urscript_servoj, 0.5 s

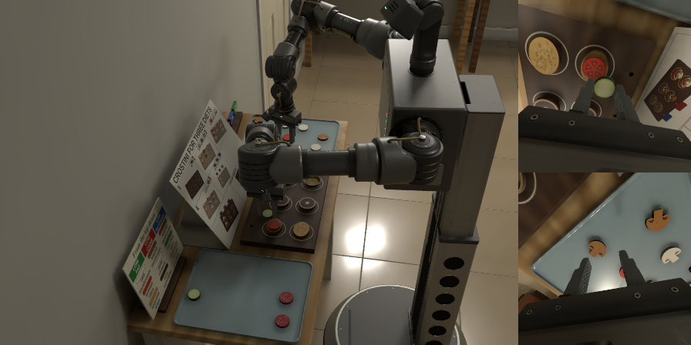R joints 96 41 -120 117 -64 -7 -77, 442 -293 72, 0 0 -100, 87 -50 0, 47. L joints 92 12 -111 104 -70 -3 86, 466 92 78, 1 1 -100, 100 -9 1, 33. Torso joints 857. Base. Camera 275 1379 1346, 12 -75 -65, -99 -12 -5
servoj([1.6830, 0.7231, -2.1017, 2.0441, -1.1216, -0.1249, -1.3521]) # right
rq_move(147) # right
servoj([1.6053, 0.2062, -1.9303, 1.8175, -1.2265, -0.0578, 1.5017]) # left
rq_move(177) # left
set_torso([0.857])
set_base([0.000, 0.000, 0.0000])

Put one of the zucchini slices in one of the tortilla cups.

servoj([1.6552, 0.8957, -2.1592, 1.9446, -1.0638, -0.1333, -1.6223]) # right
servoj([1.6103, -0.1738, -1.9354, 1.5781, -1.2016, 0.0307, 1.6559]) # left
rq_move(180) # left
set_base([0.000, 0.000, -0.0006])
